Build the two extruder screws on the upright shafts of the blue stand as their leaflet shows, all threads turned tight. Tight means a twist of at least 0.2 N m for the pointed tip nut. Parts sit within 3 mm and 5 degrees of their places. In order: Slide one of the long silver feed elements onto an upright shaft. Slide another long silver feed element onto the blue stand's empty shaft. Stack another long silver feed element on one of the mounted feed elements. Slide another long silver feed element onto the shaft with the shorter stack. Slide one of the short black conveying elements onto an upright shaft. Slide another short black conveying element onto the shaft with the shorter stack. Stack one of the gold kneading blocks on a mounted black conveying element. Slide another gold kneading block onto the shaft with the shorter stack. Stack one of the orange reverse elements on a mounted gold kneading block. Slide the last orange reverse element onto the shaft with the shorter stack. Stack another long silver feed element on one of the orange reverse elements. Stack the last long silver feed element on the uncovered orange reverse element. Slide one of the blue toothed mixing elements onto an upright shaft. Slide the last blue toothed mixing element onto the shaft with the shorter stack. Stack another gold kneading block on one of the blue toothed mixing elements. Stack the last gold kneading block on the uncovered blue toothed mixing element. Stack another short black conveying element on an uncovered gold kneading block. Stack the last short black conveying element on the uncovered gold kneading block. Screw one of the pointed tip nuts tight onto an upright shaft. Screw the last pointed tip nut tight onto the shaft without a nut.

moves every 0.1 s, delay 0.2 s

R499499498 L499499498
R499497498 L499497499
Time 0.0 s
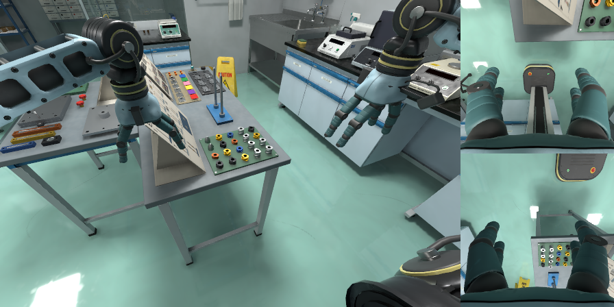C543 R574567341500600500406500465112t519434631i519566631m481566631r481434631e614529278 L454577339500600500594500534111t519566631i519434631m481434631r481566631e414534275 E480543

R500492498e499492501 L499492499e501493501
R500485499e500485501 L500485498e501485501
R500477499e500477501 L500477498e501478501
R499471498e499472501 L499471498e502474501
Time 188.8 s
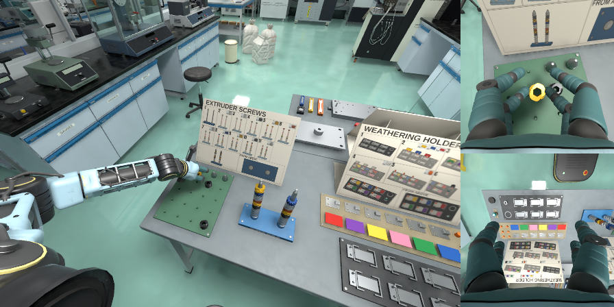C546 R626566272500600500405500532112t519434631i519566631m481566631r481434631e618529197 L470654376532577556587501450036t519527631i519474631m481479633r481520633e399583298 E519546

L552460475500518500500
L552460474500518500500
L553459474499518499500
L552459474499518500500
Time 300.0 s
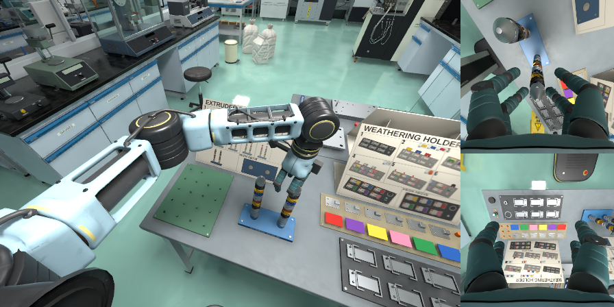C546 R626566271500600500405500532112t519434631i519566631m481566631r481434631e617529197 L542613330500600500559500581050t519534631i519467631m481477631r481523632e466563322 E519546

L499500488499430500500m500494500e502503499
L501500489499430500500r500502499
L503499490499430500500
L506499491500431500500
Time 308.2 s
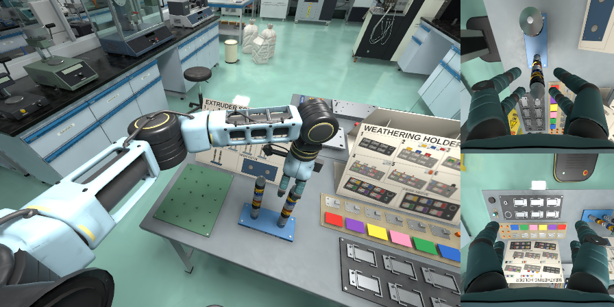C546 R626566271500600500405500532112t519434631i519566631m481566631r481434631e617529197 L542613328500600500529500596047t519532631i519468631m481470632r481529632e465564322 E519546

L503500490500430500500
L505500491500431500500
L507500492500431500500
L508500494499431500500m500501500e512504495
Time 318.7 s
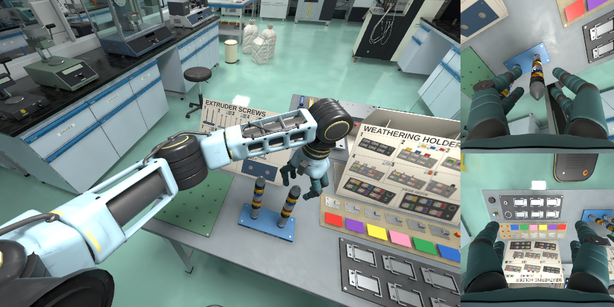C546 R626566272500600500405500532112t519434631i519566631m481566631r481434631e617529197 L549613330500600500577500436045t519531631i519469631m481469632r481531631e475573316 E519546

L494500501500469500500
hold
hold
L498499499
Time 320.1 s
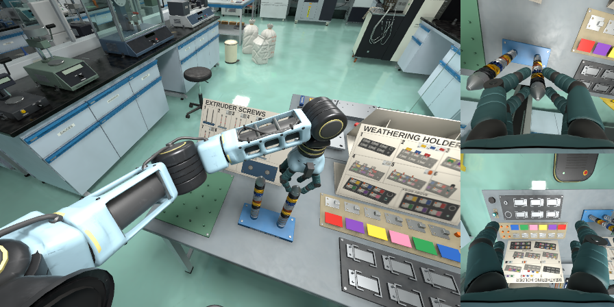C546 R626566272500600500405500532112t519434631i519566631m481566631r481434631e617529198 L547613331500600500599500485013t519514631i519484631m481481633r481521632e474577315 E519546

L499499500500503500500t500484491i500524487m500531485r500469486
L499499499500505500500t500481489i500528483m500537479r500462480
L501499499500515499500t500489494i500518490m500533483r500467484
L503499498500529499500t500496498i500508496m500524490r500476490e503491502
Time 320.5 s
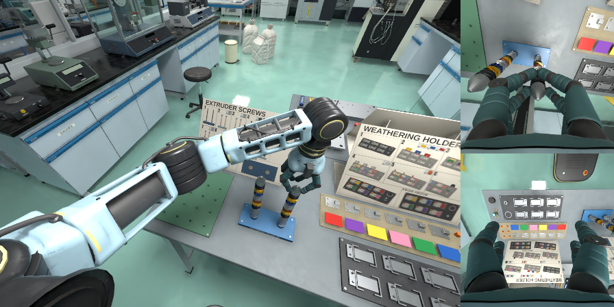C546 R626566272500600500405500532112t519434631i519566631m481566631r481434631e617529198 L547614331500600500598500481000t519506628i519494628m481483632r481520632e474577316 E519546

L505499496500546500500t500503501i500498500m500514495r500486495
L506499493500559500500t500506502i500492502m500508497r500492497
L506499491500566500500r500492498
L505500490500569499500t500500499i500500499m500514495r500486496
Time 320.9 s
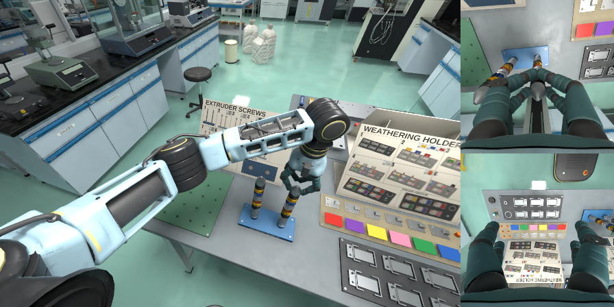C546 R626566271500600500405500532112t519434631i519566631m481566631r481434631e617529197 L548614331500600500587500451000t519507628i519494628m481483632r481519632e475575316 E519546

L502500489500570499500t500489495i500516492m500527488r500474489
L500501488500570500500t500482490i500527484m500538478r500463479e499494502
L498501488500569500500t500484491i500523485m500538477r500463478e497494503
L495501489499569500500t500491496i500514492m500531484r500471485e495494504
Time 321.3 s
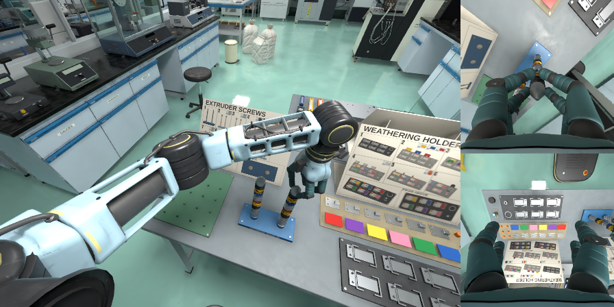C546 R626566271500600500405500532112t519434631i519566631m481566631r481434631e617529197 L551614328500600500519500402000t519507628i519493627m481482632r481518632e476572316 E519546

L493501490499570500500t500498499i500505497m500523490r500480491e494496504
L491502491499570500500t500504502i500495502m500513496r500490497e492495505
L489502492499570500500t500507502i500491503m500508497r500494498
L488502495500569500500t500506502i500492503
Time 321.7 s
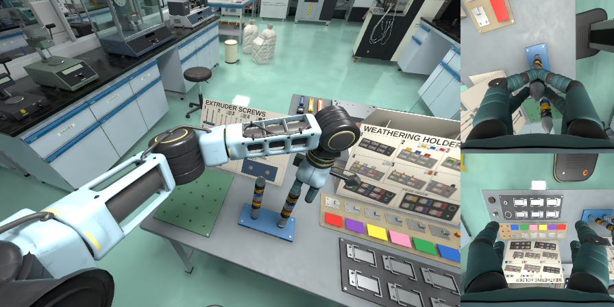C546 R626566271500600500405500532112t519434631i519566631m481566631r481434631e617529197 L550614324500600501436501423000t519506627i519495626m481483632r481517631e474570318 E519546

L487502498500569500500t500495498i500507497m500522491r500481492
L487501500500570501500t500484492i500522488m500535482r500468484
L488501502500570501500t500481490i500527483m500540477r500463479
L489501505499570501500t500488494i500518489m500536480r500466482
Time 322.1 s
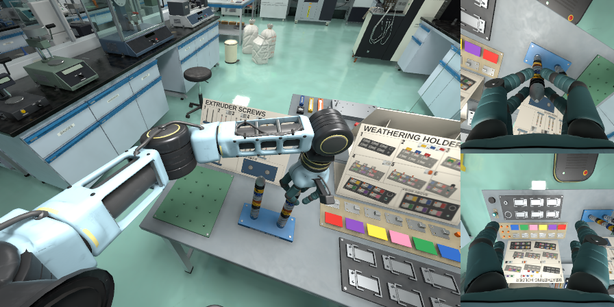C546 R626566272500600500405500532112t519434631i519566631m481566631r481434631e617529198 L546614322501600501400501500005t519511629i519489628m481481632r481518631e469569320 E519546

L490501507500570501500t500495498i500508496m500528488r500475489e494493503
L492501508500570501500t500502501i500499500m500518493r500484494e494490503
L494501510500570500500t500507503i500490504m500509498r500493499
L496501510500570500500r500493498
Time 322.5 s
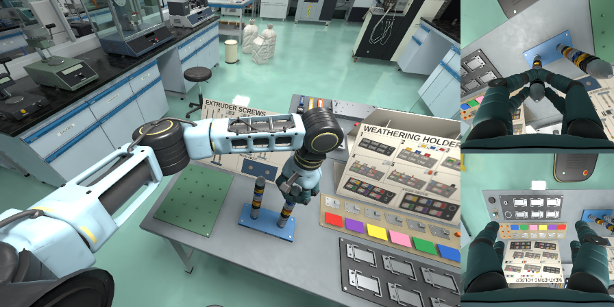C546 R626566272500600500405500532112t519434631i519566631m481566631r481434631e617529198 L543615324500600500437500578000t519506627i519495626m481482632r481518631e466567321 E519546

L499500511500570500500t500501501i500499501m500515495r500486496
L502500511501570500500t500489495i500516492m500527487r500472488
L505499509501570500500t500480489i500528482m500538477r500462478
L506499508501568500500i500524485
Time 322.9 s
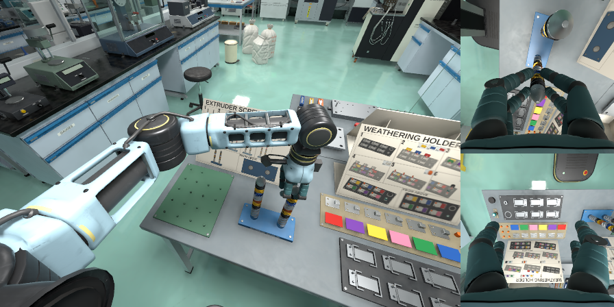C546 R626566272500600500405500532112t519434631i519566631m481566631r481434631e617529198 L542615328500600500521500598007t519512630i519488629m481483632r481519632e465565322 E519546

L505499505501558500500t500492496i500513493m500531484r500470485
L504499503501545500500t500498499i500504498m500522490r500479491e506495498
L502499501500527499500t500505502i500494502m500513495r500488496e504496499
L500499500500513499500t500507503i500490504m500508497r500493498
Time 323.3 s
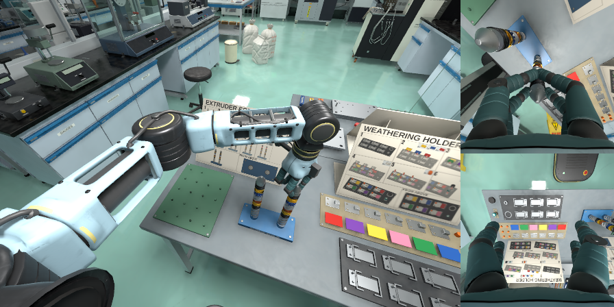C546 R626566272500600500405500532112t519434631i519566631m481566631r481434631e617529197 L544615331499600500586501550000t519506627i519495626m481483632r481518632e468564321 E519546

hold
Lt500495498i500507497m500522491r500479492
Lt500484491i500523487m500534482r500467483
Lt500481489i500528483m500539477r500461478
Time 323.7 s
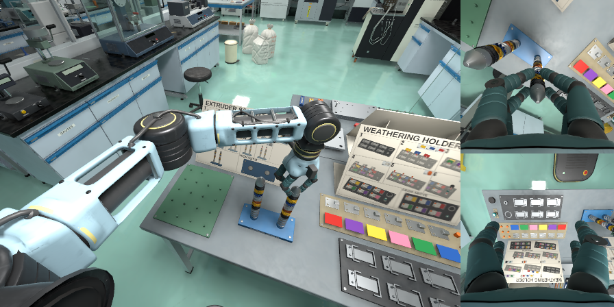C546 R626567271500600500405500532112t519434631i519566631m481566631r481434631e617529197 L545615331500600500596500528008t519512630i519488629m481482632r481520632e469563321 E519546

Lt500489494i500517490m500535480r500465481
Lt500495498i500508496m500527487r500473488
L499499498500499500500t500499499i500504497m500523489r500477489
L499499498500497500500t500511503i500490503m500508496r500491496
L499500498500496500500t500525504i500474505m500491499r500508499
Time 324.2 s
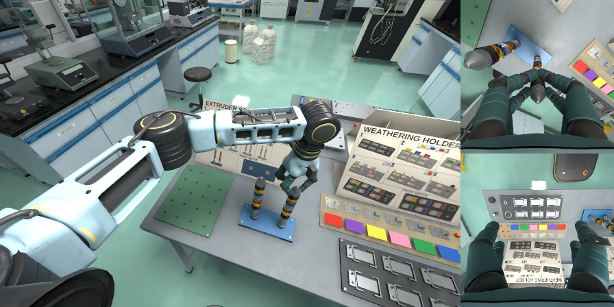C546 R626567271500600500405500532112t519434631i519566631m481566631r481434631e617529197 L545615331500600500596500528000t519506627i519495626m481483632r481519632e469563321 E519546

L498499498500495500500t500527503i500470505m500485499r500514499
L497499498500488500500i500478503m500484500r500515500
L495499498500477500500t500507500i500490501m500490500r500509500
L493500496500462500500m500496500
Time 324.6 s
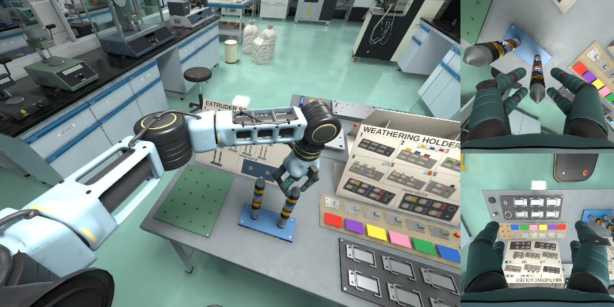C546 R626567271500600500405500532112t519434631i519566631m481566631r481434631e617529197 L544615331500600500594500534043t519531631i519471631m481473631r481528631e469563321 E519546

L492500494500447500500e494501502
L492500492500437500500t500499500
L493499490500432500500
L496499488500430500500i500501500
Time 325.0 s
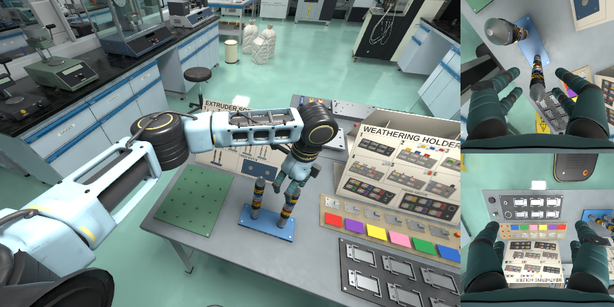C546 R626566271500600500405500532112t519434631i519566631m481566631r481434631e617529197 L543615330500600500565500576053t519535631i519466631m481467631r481533631e467564321 E519546

L498499488499430500500
L500500489499430500500t500499500
L502500489500431500500e505504498
L504500490500431500500e508504497
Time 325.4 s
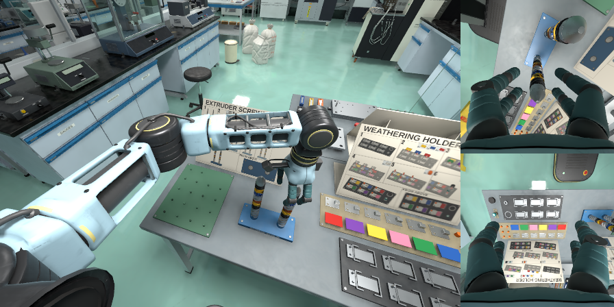C546 R626566271500600500405500532112t519434631i519566631m481566631r481434631e617529197 L542615326500600500482500598051t519534631i519466631m481467631r481533631e465566322 E519546

L507499491500431500500e509504496
L508499494499430500500e511505495
L509499496500430500500e510504495
L509500499500430500500
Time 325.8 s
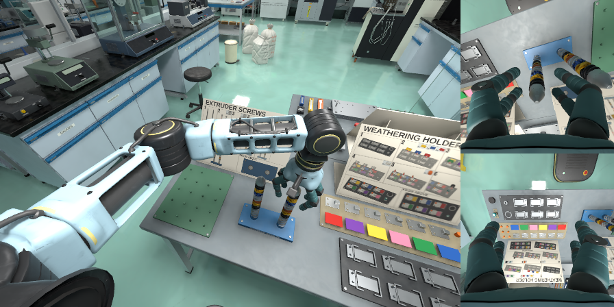C546 R626566271500600500405500532112t519434631i519566631m481566631r481434631e617529197 L544615323500600500413500549050t519533631i519466631m481467631r481533631e467567321 E519546

L509500501500431499500
L509500503500431499500
L508499505500431500500
L506499507501430500500
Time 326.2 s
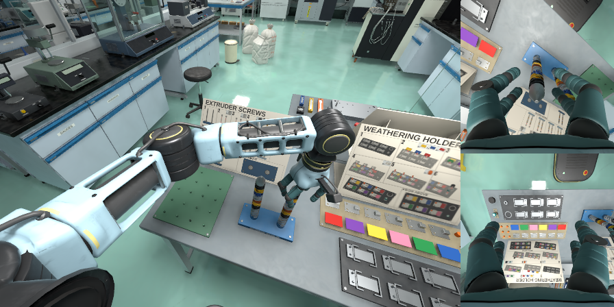C546 R626566272500600500405500532112t519434631i519566631m481566631r481434631e617529198 L548615323500600499407500463050t519533631i519466631m481467631r481533631e471569319 E519546

L504500508501430500500e507502496
L502500509501431499500
L500499510501431499500
L497499510500431500500
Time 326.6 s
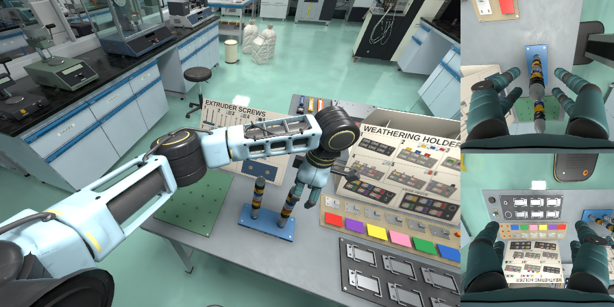C546 R626566272500600500405500532112t519434631i519566631m481566631r481434631e617529198 L550615326500600500471500404050t519533631i519466631m481467631r481533631e475571317 E519546

L495499510500430500500
L493500508500431500500e498506499
L491500507501431500500e496506500
L490500505501436500500e495507500
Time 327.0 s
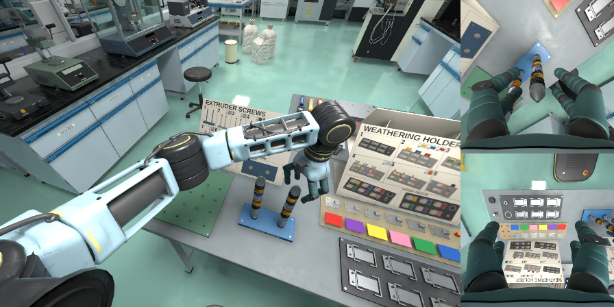C546 R626566272500600500405500532112t519434631i519566631m481566631r481434631e617529198 L550615329500600499555499417050t519533631i519466631m481467631r481533631e476573316 E519546

L490499503500445500500
L492499501500461500500
hold
L498500499500493501500
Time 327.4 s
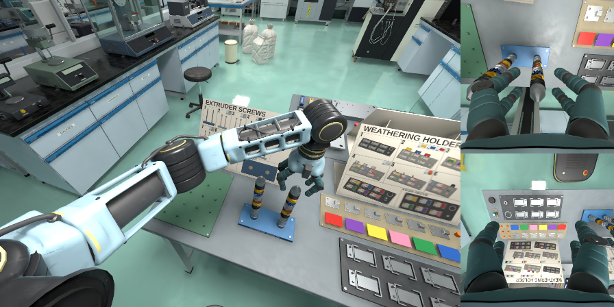C546 R626566271500600500405500532112t519434631i519566631m481566631r481434631e617529197 L547615331500600500598500479050t519533631i519466631m481467631r481533631e474576316 E519546

L499500499
hold
hold
L498499499501501499500t500488500i500512500m500512500r500488500
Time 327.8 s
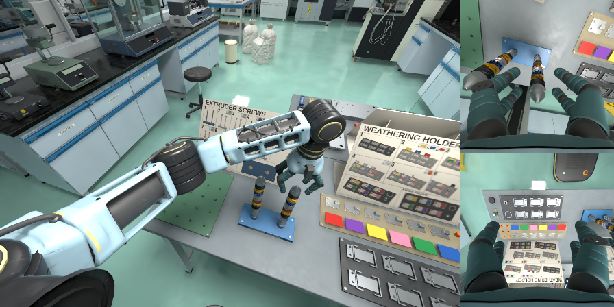C546 R626566272500600500405500532112t519434631i519566631m481566631r481434631e617529197 L547615331500600500600500490050t519533631i519466631m481467631r481533631e473577316 E519546

L499499499501502499500
L499499499500503500500t500488500i500512500m500512500r500488500
L499500499500503500500t500488500i500513500m500513500r500488500
L499500499500503500500t500494500i500507500m500507500r500493500
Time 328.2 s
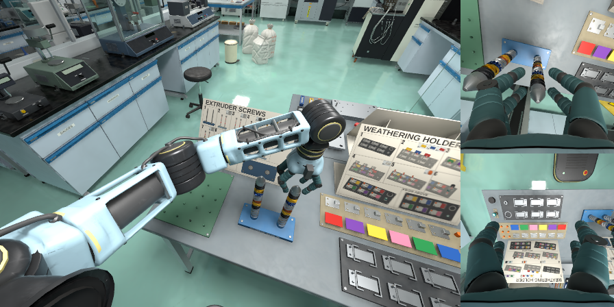C546 R626566272500600500405500532112t519434631i519566631m481566631r481434631e617529197 L547615331500600501599500489031t519523631i519476631m481476631r481524631e473577316 E519546

L499499500500503500500t500495498i500510497m500509497r500490497
L499499500500503500500t500490494i500519490m500521490r500479490
L499500500500503500500t500483491i500528483m500532482r500468482
Lt500485492i500524485m500533481r500466481
